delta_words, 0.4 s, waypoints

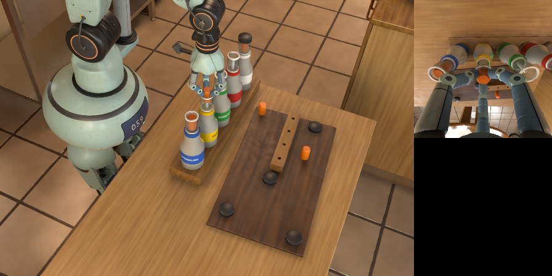R 10 889 939, 0 100 0, 83 0 56, 19, tips 0 -17 147, 16 9 146, -15 9 147. Base. Camera 1145, 1 76 65, 100 -1 0

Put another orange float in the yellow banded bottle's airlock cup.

R right 0 open 12t500491500i507504500m493504500 B500500500
